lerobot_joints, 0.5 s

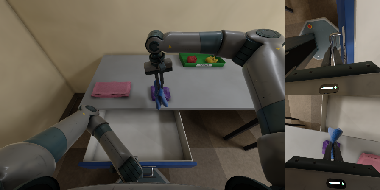R joints 97 23 -94 104 -86 99 -100, 567 -106 996, 0 -21 -98, 0 98 -21, 8. L joints 53 11 -122 138 38 -95 47, 172 43 694, -1 0 -100, 100 1 -1, 12. Torso joints 701. Base. Head 0 49. Camera 135 -1 1423, 66 0 -75, 0 -100 0
{"right_j1.pos": 97.1, "right_j2.pos": 23.1, "right_j3.pos": -94.0, "right_j4.pos": 103.8, "right_j5.pos": -86.1, "right_j6.pos": 99.2, "right_j7.pos": -99.7, "right_grip.pos": 6, "left_j1.pos": 53.0, "left_j2.pos": 10.6, "left_j3.pos": -122.4, "left_j4.pos": 138.5, "left_j5.pos": 38.2, "left_j6.pos": -95.3, "left_j7.pos": 46.8, "left_grip.pos": 9, "t1.pos": 701.1, "forward.pos": 0.0, "left.pos": 0.0, "turn_left.pos": 0.0, "pan.pos": -0.1, "tilt.pos": 48.7}

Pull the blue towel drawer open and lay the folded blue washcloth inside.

{"right_j1.pos": 97.2, "right_j2.pos": 23.2, "right_j3.pos": -93.9, "right_j4.pos": 104.0, "right_j5.pos": -86.0, "right_j6.pos": 99.2, "right_j7.pos": -99.6, "right_grip.pos": 3, "left_j1.pos": 51.4, "left_j2.pos": 9.9, "left_j3.pos": -123.2, "left_j4.pos": 138.9, "left_j5.pos": 37.9, "left_j6.pos": -95.9, "left_j7.pos": 47.5, "left_grip.pos": 0, "t1.pos": 701.0, "forward.pos": 0.2, "left.pos": 0.0, "turn_left.pos": 0.0, "pan.pos": 0.0, "tilt.pos": 48.7}
